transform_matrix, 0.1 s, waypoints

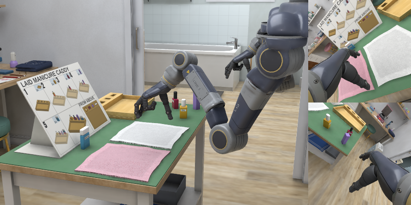R 245 -658 150, 0 0 -100, 100 0 0, 96, tips 15 -12 123, 24 105 124, 6 106 125, -10 39 70, -22 38 64. L 494 1 126, 0 0 -100, -100 0 0, 96, tips 15 12 123, 24 -105 124, 6 -106 125, -10 -40 66, -22 -39 60. Base. Camera 112 1316 556, 27 -92 -27, -96 -28 -1
right matrix: 0.000 1.000 -0.002 0.245 1.000 0.000 0.002 -0.658 0.002 -0.002 -1.000 0.150; gripper: 0.096; thumb: 0.015 -0.012 0.123; index: 0.024 0.105 0.124; middle: 0.006 0.106 0.125; ring: -0.010 0.039 0.070; little: -0.022 0.038 0.064
left matrix: 0.000 -1.000 -0.002 0.494 -1.000 0.000 0.002 0.001 -0.002 0.002 -1.000 0.126; gripper: 0.096; thumb: 0.015 0.012 0.123; index: 0.024 -0.105 0.124; middle: 0.006 -0.106 0.125; ring: -0.010 -0.040 0.066; little: -0.022 -0.039 0.060
base: 0.000 0.000 0.000

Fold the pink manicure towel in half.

right matrix: 0.000 1.000 -0.001 0.245 1.000 0.000 0.001 -0.658 0.001 -0.001 -1.000 0.150; middle: 0.005 0.106 0.125; ring: -0.010 0.040 0.067; little: -0.021 0.039 0.060
left matrix: 0.000 -1.000 -0.001 0.497 -1.000 0.000 0.001 -0.001 -0.001 0.001 -1.000 0.126; index: 0.024 -0.106 0.124; little: -0.021 -0.039 0.059
